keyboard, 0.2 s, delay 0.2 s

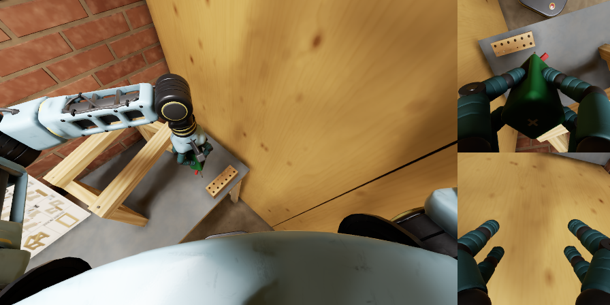R 9 38 327, 23 90 38, -85 -1 53, 78, tips 19 -47 131, 19 47 131, -19 47 131, -19 -47 131. L -105 427 243, 0 100 1, -86 0 -51, 16, tips 20 16 128, 19 -17 129, -19 -17 129, -19 17 129. Base. Camera 1596, 0 86 51, 100 0 0

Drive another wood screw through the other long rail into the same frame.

R> a1 w1 x1 L> x15 B 0 0 0.1
